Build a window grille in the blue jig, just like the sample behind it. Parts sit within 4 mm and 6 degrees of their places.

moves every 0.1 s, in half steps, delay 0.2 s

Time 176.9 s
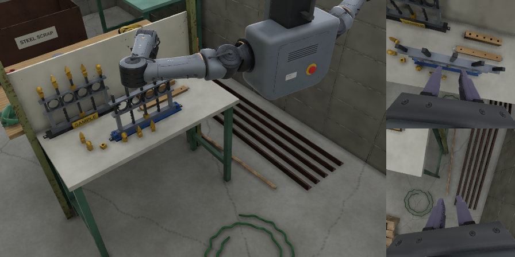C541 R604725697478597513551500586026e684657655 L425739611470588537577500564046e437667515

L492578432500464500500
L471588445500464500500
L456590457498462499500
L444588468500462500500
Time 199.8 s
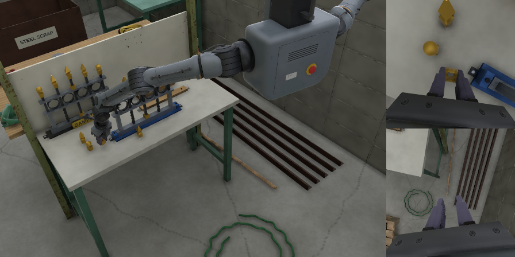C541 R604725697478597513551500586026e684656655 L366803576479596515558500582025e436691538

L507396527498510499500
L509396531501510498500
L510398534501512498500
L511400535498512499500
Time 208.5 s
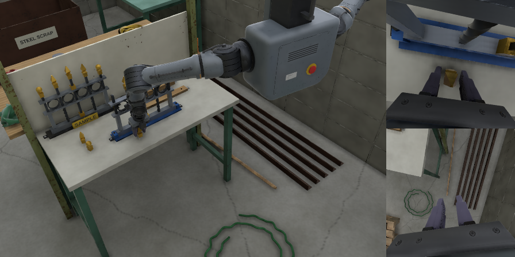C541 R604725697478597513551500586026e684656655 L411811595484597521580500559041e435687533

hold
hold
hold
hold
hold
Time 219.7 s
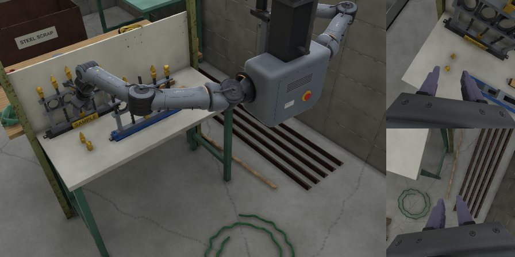C541 R589762699477597511542500591026e673692665 L354753570461588526555500583047e440695509

R500538500e500538500 L500538500e500538500
R500536500e500536500 L500536500e500536500
R500536500e500536500 L500536500e500536500
R500536500e500536500 L500536500e500536500
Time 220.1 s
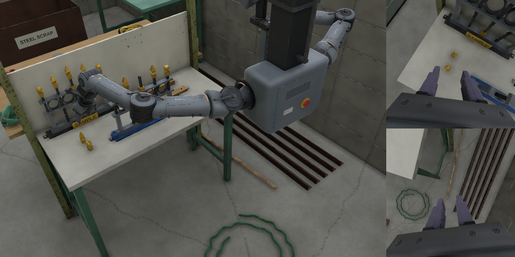C541 R589771699477597511542500591026e673701665 L354762570461588526555500583047e440704509

R500534500e500536500 L500534500e500536500
R500534500e500534500 L500534500e500536500
R500534500e500534500 L500534500e500534500
R500528500e500532500 L500528500e500532500
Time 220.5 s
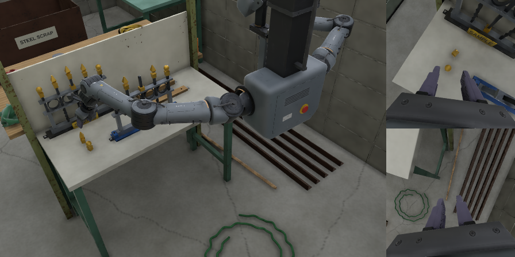C541 R589779699477597511542500591026e673709665 L354770570461588526555500583047e440712509

R500520500e498528499 L500520500e502526501
R499510502e498516499 Le502516501
hold
R500500500 L499500502
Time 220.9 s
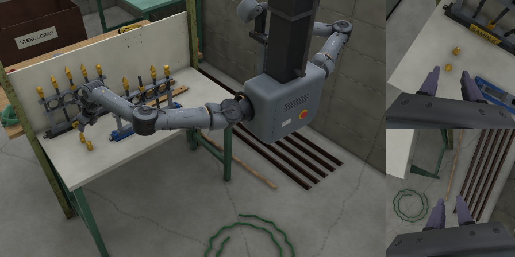C541 R589785699477597511542500591026e673716665 L354777570461588526555500583047e440719509

hold
hold
L500504500
L504522498
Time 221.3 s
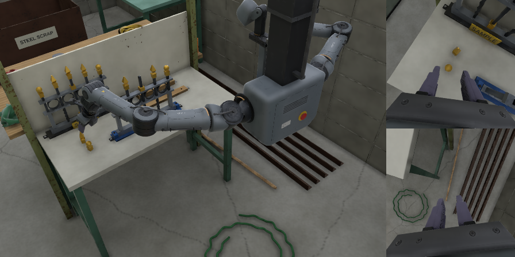C541 R589785699477597511542500591026e673716665 L354777570461588526555500583047e440719510

L505544496
L506566494
L505580496
L499570502
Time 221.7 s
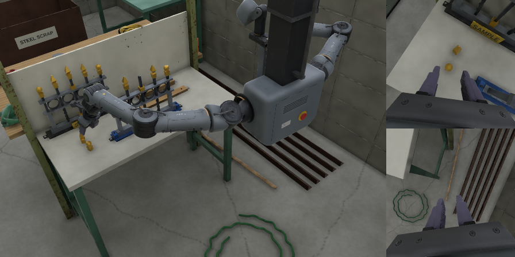C541 R589785699477597511542500591026e673716665 L354782570461588526555500583047e440721508

L492548505
L492524505
hold
hold
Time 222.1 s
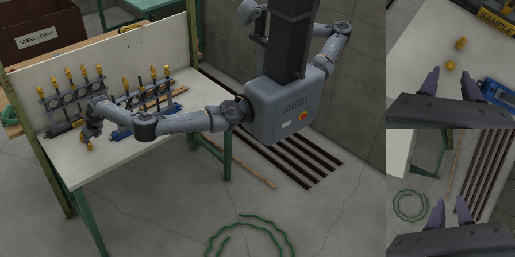C541 R589785699477597511542500591026e673716665 L354797570461588526555500583047e440726508

hold
L493516503
L486532508
L484538511
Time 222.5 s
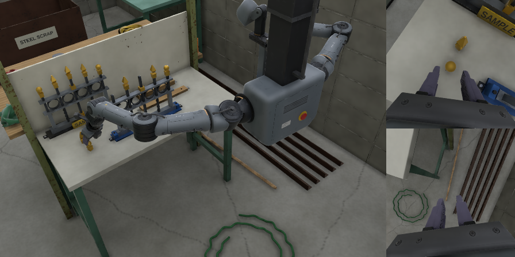C541 R589785699477597511542500591026e673716665 L354797570461588526555500583047e440726508

L484540511
L486534508
L490524505
L495512504
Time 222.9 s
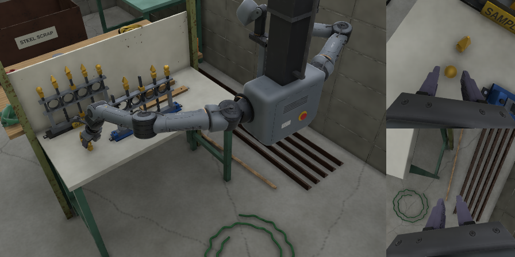C541 R589785699477597511542500591026e673716665 L350805572461588526555500583047e438727514

L497504501
hold
L500500500500500500460
L500500500500500500460
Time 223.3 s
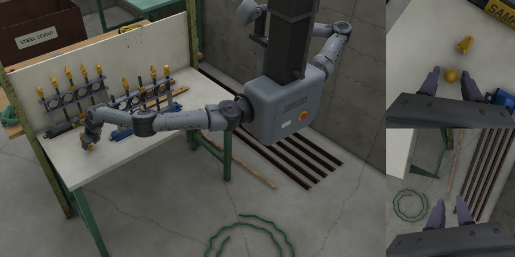C541 R589785699477597511542500591026e673716665 L349808573461588526555500583047e438729517

L500500500500500500460
hold
L500500500500500500460
hold
hold
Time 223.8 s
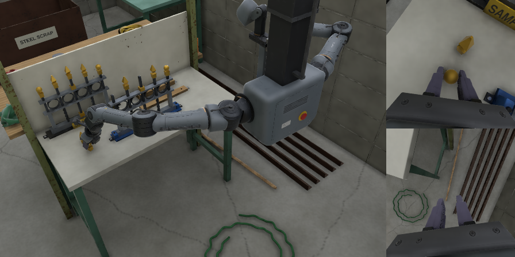C541 R589785699477597511542500591026e673716665 L349808573461588526555500583029e438729517

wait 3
L502480501
L502454504
L503428514
L509412524
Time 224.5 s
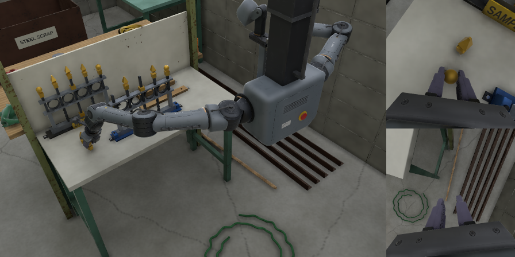C541 R589785699477597511542500591026e673716665 L349805573461588526555500583028e438728516

L512404533
L512404538
L508404540
L504404540
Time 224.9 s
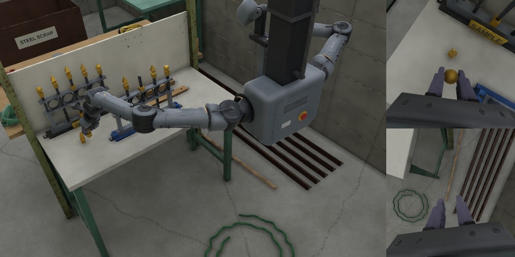C541 R589785699477597511542500591026e673716665 L351786578461588526555500583028e438722517

L504402540500508500500
L507402539500516500500
L513404536500520500500
L525406536500522500500
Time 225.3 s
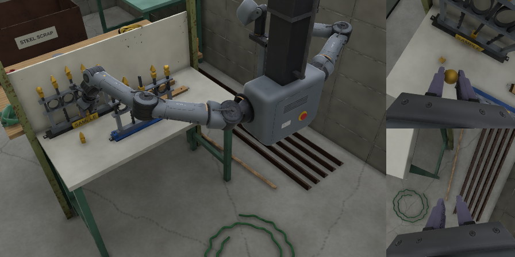C541 R589785699477597511542500591026e673716665 L353765587462588528559500581028e439713526

L543414533500522500500
L558422531500524500500
L574436524500524500500e512468465
L585450522500522500500e512474446
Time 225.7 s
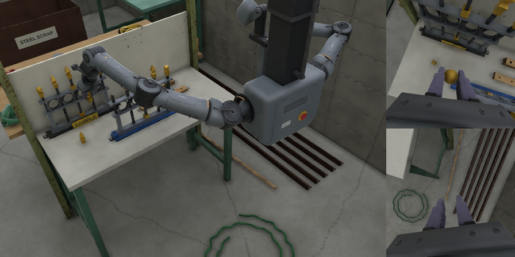C541 R589785699477597511542500591026e673716665 L360745595467588534572500570028e442703534

L588472517500514500500e511482439
L583492513e508494444
L560512509e502508459
L535524505
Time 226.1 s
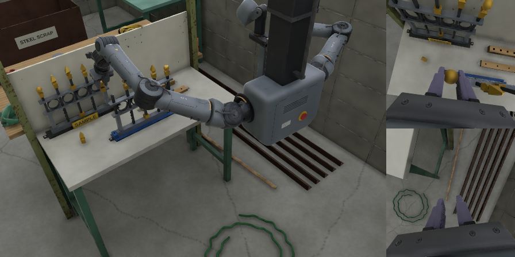C541 R589785699477597511542500591026e673716665 L379736599471588538580501560028e445698524

L513520501
hold
L500500500
hold
